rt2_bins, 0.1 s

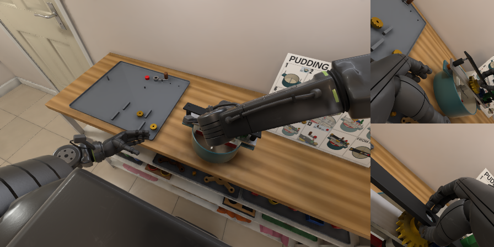R 470 58 155, 26 -2 -96, 96 -3 26, 26, tips 12 23 103, 20 60 105, 5 62 105, -8 36 47, -18 35 42. L 299 265 126, 29 -96 -3, -89 -29 36, 81, tips 13 10 103, 18 -89 104, 3 -90 105, -11 -90 102, -24 -88 86. Base. Camera 120 32 586, 54 24 -81, 41 -91 0

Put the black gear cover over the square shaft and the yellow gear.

0 127 127 128 126 114 128 221 128 128 128 128 128 128 128 128 128 128 128 128 128 128 128 128 128 128 128 128 128 0 128 128 128 128 128 128 128 128 128 128 128 128 128 128 128 128 128 128
